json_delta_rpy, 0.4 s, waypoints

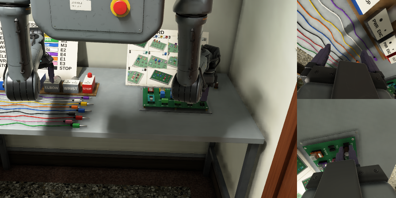R 391 -407 59, 0 0 -100, -100 1 0, 16. L 380 320 103, 0 0 -100, 64 -77 0, 94. Base. Camera -847 -104 696, 88 -4 -47, -1 -100 5

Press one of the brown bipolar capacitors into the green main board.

{"right": {"position": {"x": 0.2, "y": 0.4, "z": -3.9}, "rotation": {"roll": 0.0, "pitch": -0.1, "yaw": 0.1}, "grip": 0.09}, "left": {"position": {"x": -0.2, "y": -0.1, "z": 0.0}}, "base": {"forward": 0.0, "left": -0.6, "turn_left": 0.0}}
